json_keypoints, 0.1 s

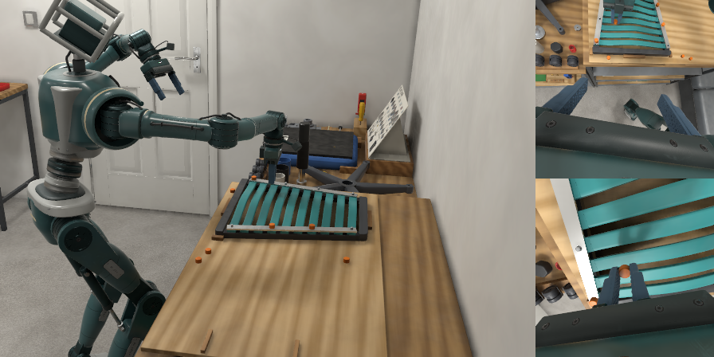R 552 -318 893, -1 0 -100, -71 -71 0, 17. L 323 -37 1160, 26 -54 -80, -86 -51 7, 110. Base. Camera -542 -1752 1641, 55 74 -38, 81 -59 3
{"right": {"points": [553.4, -318.8, 1012.6, 565.4, -305.3, 892.6, 539.2, -331.4, 892.7]}, "left": {"points": [291.9, 28.6, 1256.1, 267.0, -69.4, 1164.5, 378.8, -3.6, 1156.0]}, "base": [0.0, 0.0, 0.000]}

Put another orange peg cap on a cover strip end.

{"right": {"points": [600.1, -303.0, 1013.6, 606.9, -295.8, 893.6, 592.8, -309.9, 893.6]}, "left": {"points": [292.0, 28.8, 1255.8, 267.0, -69.3, 1164.3, 378.8, -3.5, 1155.6]}, "base": [0.2, 0.1, 0.001]}
